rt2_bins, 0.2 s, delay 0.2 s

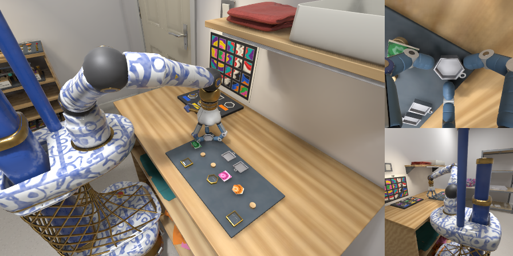R 443 -249 14, 0 -1 -100, 100 0 0, 44, tips 0 -30 132, 26 15 132, -26 15 133. Base. Camera 66 -732 556, 42 66 -63, 84 -55 -2

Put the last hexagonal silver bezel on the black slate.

0 128 128 128 128 128 128 208 128 132 128 125 126 128 131 126 128 128 128 128
